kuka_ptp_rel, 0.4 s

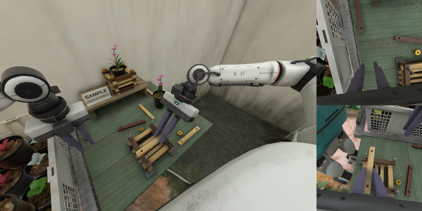R joints 102 69 -105 124 -60 61 -56, 335 -142 935, -12 57 -81, 98 21 0, 19. L joints 94 33 -89 103 94 -92 -97, 440 120 927, 0 0 -100, 21 -98 0, 28. Torso joints 329. Base. Camera 144 -38 1304, 65 -33 -68, -45 -89 0

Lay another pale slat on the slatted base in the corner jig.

R: PTP_REL {A1 -0.59, A2 2.84, A3 -0.23, A4 2.81, A5 -1.07, A6 0.16, A7 -0.45}
R: GRIP(0.0)
